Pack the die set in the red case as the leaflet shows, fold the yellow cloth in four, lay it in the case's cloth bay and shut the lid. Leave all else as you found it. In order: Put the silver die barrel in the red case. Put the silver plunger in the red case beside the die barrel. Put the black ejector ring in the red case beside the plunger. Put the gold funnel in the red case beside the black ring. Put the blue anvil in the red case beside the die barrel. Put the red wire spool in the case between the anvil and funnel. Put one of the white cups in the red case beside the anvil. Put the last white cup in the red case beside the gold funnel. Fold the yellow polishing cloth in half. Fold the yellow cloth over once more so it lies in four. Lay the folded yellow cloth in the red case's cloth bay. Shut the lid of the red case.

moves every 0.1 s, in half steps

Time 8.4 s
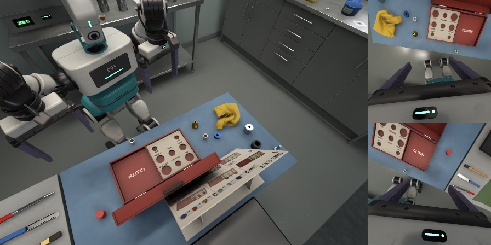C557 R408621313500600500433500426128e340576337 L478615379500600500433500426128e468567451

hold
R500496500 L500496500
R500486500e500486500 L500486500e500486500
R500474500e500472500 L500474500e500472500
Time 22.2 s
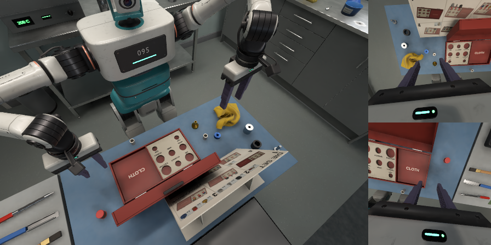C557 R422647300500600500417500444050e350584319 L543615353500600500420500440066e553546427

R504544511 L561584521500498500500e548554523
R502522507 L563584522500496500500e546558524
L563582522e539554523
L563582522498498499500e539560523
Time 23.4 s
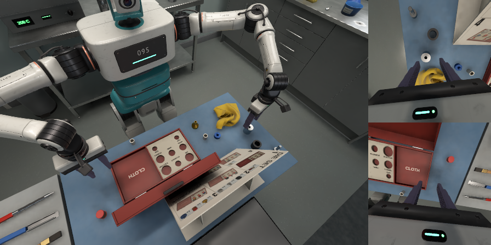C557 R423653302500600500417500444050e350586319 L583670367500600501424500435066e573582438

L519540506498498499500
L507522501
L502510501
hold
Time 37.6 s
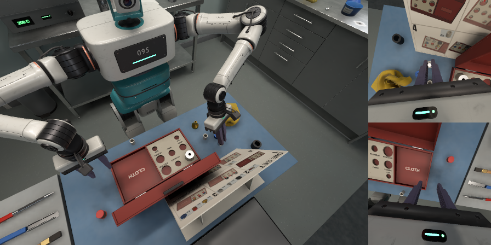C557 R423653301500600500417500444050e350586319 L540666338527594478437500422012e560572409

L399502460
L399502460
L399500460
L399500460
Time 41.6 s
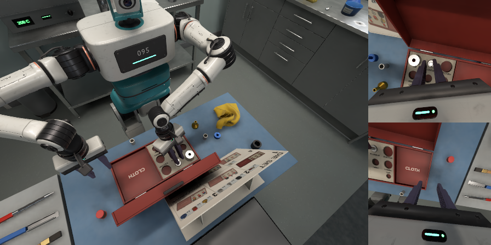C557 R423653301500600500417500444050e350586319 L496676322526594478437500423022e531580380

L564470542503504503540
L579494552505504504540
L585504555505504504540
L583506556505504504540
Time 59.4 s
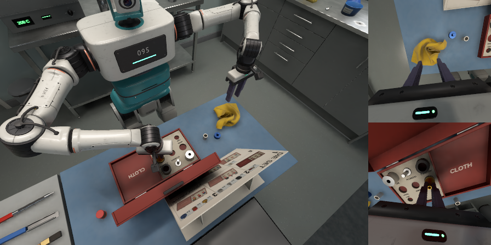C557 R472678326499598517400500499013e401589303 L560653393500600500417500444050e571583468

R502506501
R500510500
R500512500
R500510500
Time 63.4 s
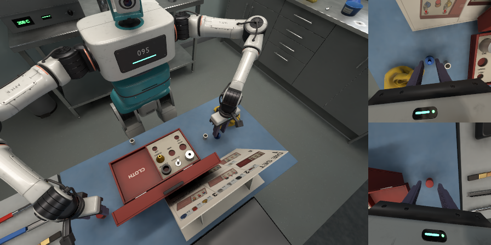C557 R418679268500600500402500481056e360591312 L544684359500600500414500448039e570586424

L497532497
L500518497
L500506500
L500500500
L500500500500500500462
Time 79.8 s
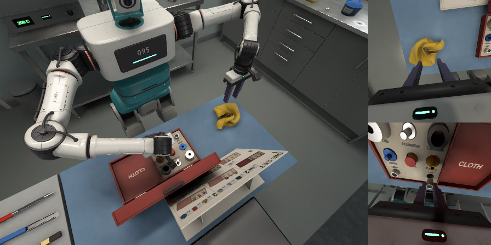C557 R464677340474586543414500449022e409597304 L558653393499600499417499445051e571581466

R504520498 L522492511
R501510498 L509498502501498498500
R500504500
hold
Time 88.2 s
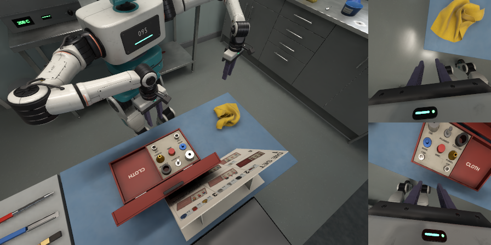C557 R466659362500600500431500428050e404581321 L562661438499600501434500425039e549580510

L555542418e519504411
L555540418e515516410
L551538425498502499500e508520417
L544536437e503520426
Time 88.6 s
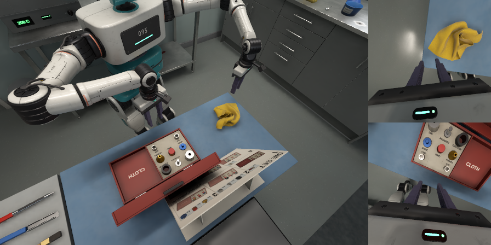C557 R467659362500600500431500428050e404581321 L574670420499600501434500425039e553583489

L528532461
L514528481
L505520494
L503510497
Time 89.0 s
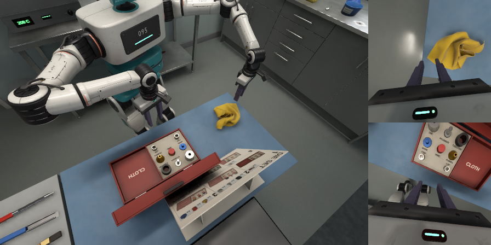C557 R467659362500600500431500428050e404581321 L578676415499600500434500425039e553586482

hold
L502500501
hold
hold
L502516501500498500497
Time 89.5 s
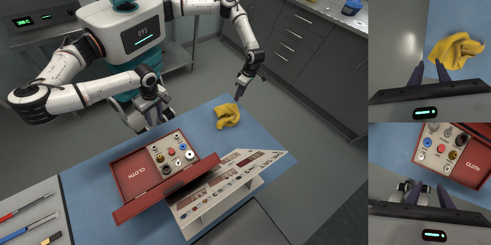C557 R466659362500600500431500428050e404581321 L578677415500600500434500425039e553586482

L502534501500496500500
L502550501500496500500
L503554503498496499500
L503548503
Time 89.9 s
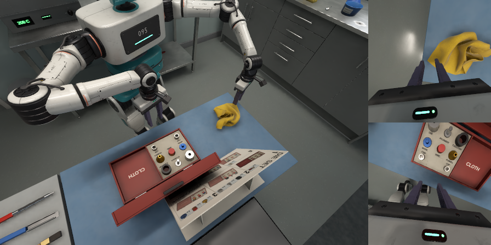C557 R466659362500600500431500428050e404581321 L578686415500600500436500423036e553591480

L502536501
L500522500500500500500
L500510500
L500506500
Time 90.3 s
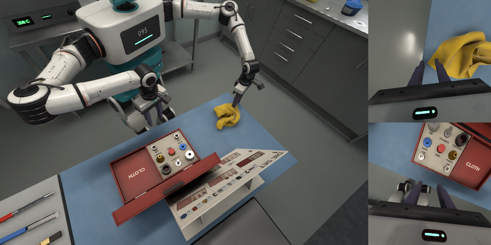C557 R466659362500600500431500428050e404581321 L578691415500600500436500423035e553594480

hold
hold
L500506500500500500483
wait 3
L499506502
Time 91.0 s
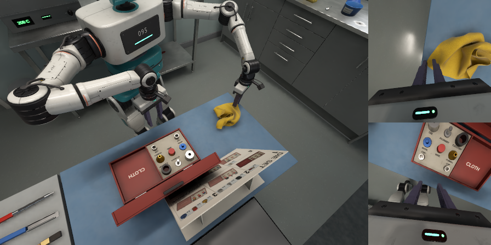C557 R466659362500600500431500428050e404581321 L578691415500600499436499423019e553594480

hold
hold
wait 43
L497506500502500501491
L492506493502500501491
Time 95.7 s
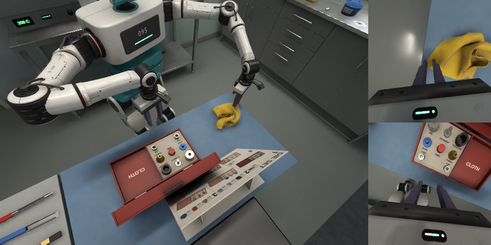C557 R466659362500600500431500428050e404581321 L578691415500600499436500423018e553594479

L488506490500500500491
L485506487
L489506491500500500493
L494506495
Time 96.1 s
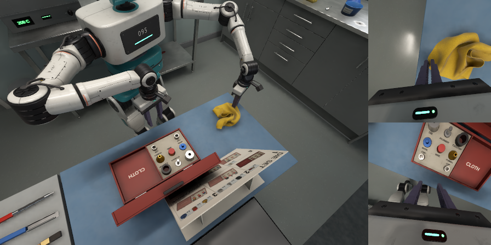C557 R466659362500600500431500428050e404581321 L576691412500600499437500423009e553594478

hold
hold
hold
L499506502503500500495
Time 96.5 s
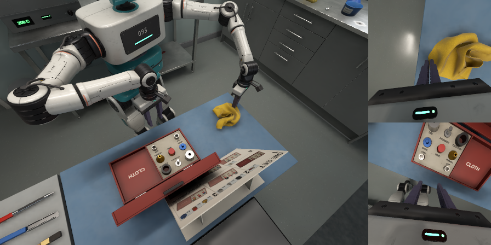C557 R466659362500600500431500428050e404581321 L576691412500600499436499423005e553594478

hold
hold
R502500501506506500500 L497486500
R502498504511512499496 L497462497
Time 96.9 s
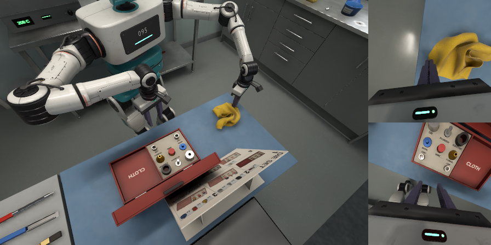C557 R467659362500600501430501429050e404581321 L576690412500600500436500423002e553594477

R500496506517518499500 L494430492
R502494507524522497500 L489408488e496450510
R503492508527526497500 L485400487e495446506
R503492508525526498500 L478400486e493450502
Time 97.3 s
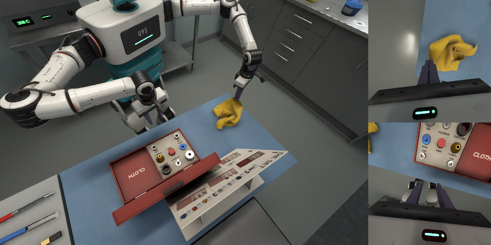C557 R467658364503598518419513443046e397584320 L573672410501600500437500423002e552584479

R506494508525526498500 L469404484e492454501
R506494508527526497500 L459408483e490456499
R505492507525528495500 L450414481e488456495
R505490507525528495500 L442418479e487458494
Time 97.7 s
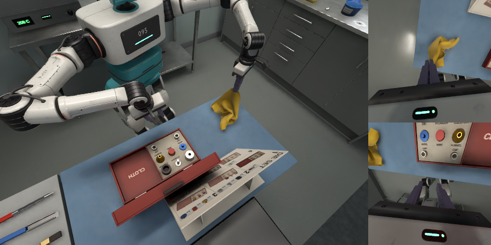C557 R468656365511593535410524464046e389587321 L565651406501600500437500423002e550574479

R506492508527526497500 L436422479e485460490
R508492507527526497500 L432426478e483460486
R506490505525526498500 L432426478e482460484
R506490505525526498500 L432424478e480460483
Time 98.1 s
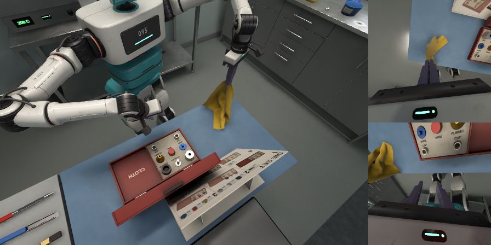C557 R470654367522584549406531489046e381591322 L550634401501600500436500423002e547565476

R506490505527526497500 L433426479e477462480
R507490504527526497500 L433426479e474462478
R507490504527526497500 L432426478e471462475
R507490504527528497500 L433424476e470460474
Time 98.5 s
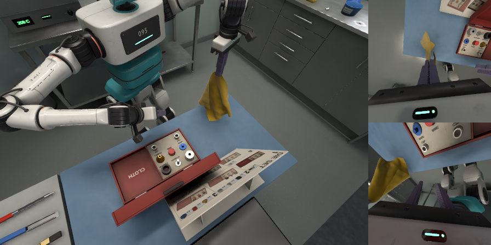C557 R471652368535572560407533514046e373594324 L535618397501600500437501423002e541556471

R507490504525528498500 L435426478e467462471
R507488504525526498500 L433426479e464464471
R507488504527526497500 L433426479e460464470
R507490501525526495500 L436428479
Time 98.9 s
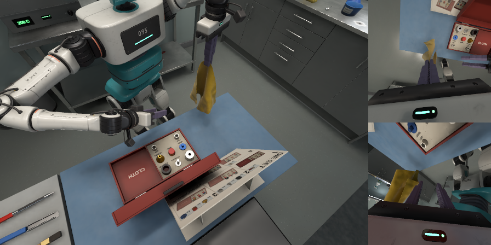C557 R473649369549559564413529540046e366596327 L520601392500600500437500423002e533547464

R507490501525526495500 L449444482
R507488501527526497500 L465464488
R508488499527526497500 L484482494
R508490499525528498500
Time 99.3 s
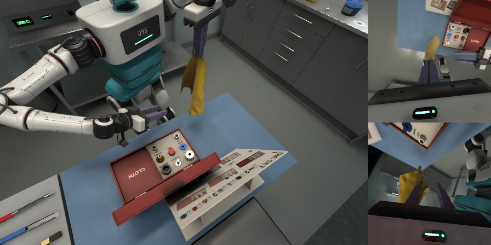C557 R474647369562546564422522559046e359597330 L512592389500600500436501423002e527543460

R507490498525528498500
R507488498527526497500
R507488498527526497500
R507490498524524497500
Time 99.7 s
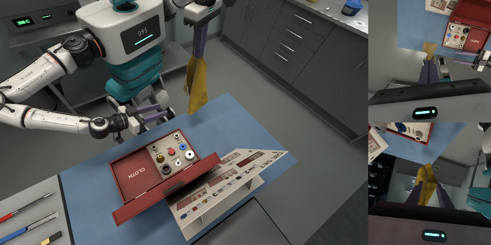C557 R476644368577531556439508579046e354597333 L512592389500600500436500423002e527543460

R504492498518520497500
R501494498513514498500
R500498500508506499500
R501500498503502500500
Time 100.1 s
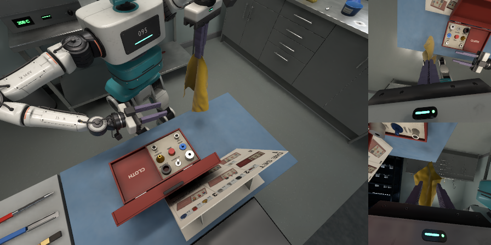C557 R477643368583525550448500585046e352597335 L512592389500600500436500423002e527543460

L500500500
hold
hold
hold
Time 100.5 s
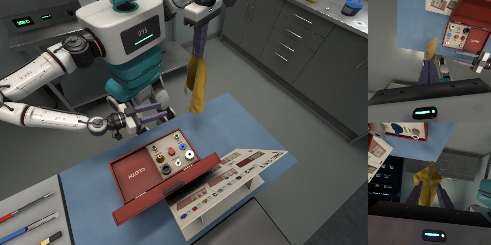C557 R477643368583524550448500586046e352597335 L512592389500600500436500423002e527543460

hold
hold
hold
hold
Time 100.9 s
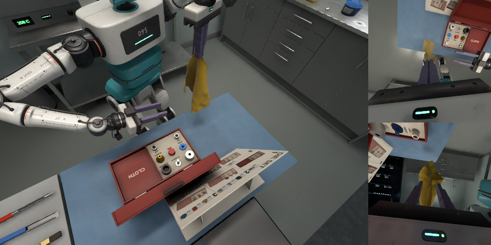C557 R477643368583524550448500586046e352597335 L512592389500600500436500423002e527543460

hold
hold
hold
hold
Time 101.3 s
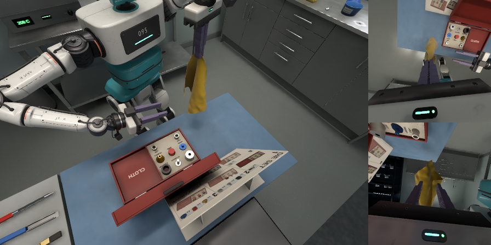C557 R477643368583524550448500586046e352597335 L512592389500600500436500423002e527543460

hold
hold
hold
hold
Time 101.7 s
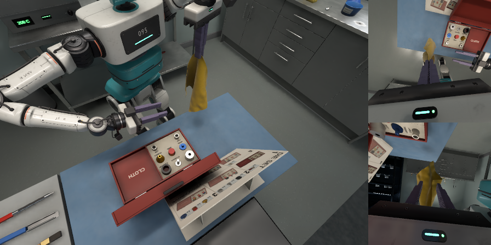C557 R477643368583524550448500586046e352597335 L512592389500600500436500423002e527543460

hold
hold
hold
hold
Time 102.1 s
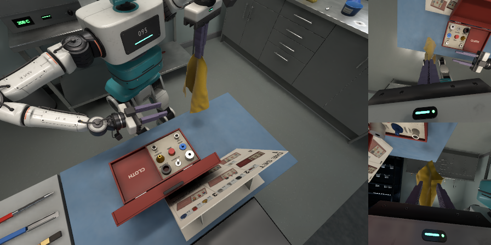C557 R477643368583524550448500586046e352597335 L512592389500600500436500423002e527543460

hold
hold
hold
hold
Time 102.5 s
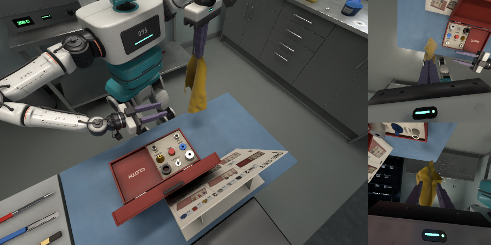C557 R477643368583524550448500586046e352597335 L512592389500600500436500423002e527543460

hold
hold
hold
hold
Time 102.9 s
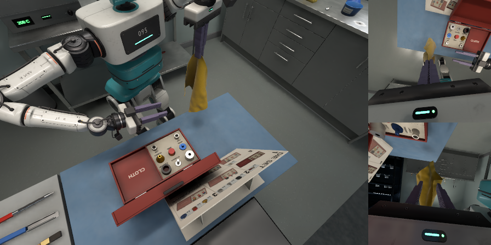C557 R477643368583524550448500586046e352597335 L512592389500600500436500423002e527543460

hold
hold
hold
hold
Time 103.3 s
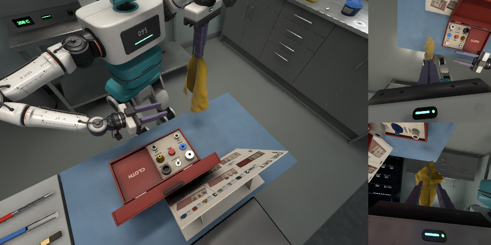C557 R477643368583524550448500586046e352597335 L512592389500600500436500423002e527543460

hold
hold
hold
hold
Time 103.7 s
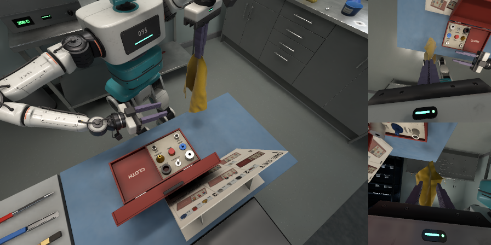C557 R477643368583524550448500586046e352597335 L512592389500600500436500423002e527543460

hold
hold
R509498505500492500500 L500500500500502500500
R518496510500484500500 L500500500500506500500
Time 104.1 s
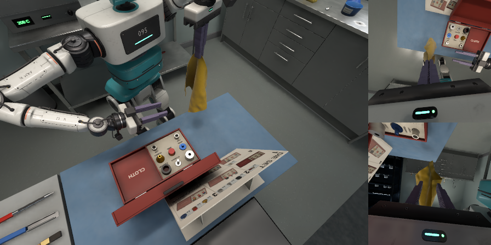C557 R478643368582524552446500584046e353597334 L512592389500600500436500423002e527543460

R528494516500474500500 L500500500500512500500
R537494519500466500500 L500500500500516500500
R541492520500462500500 L500500500500518500500
R541492520500462500500e599504462 L501500498499520502500
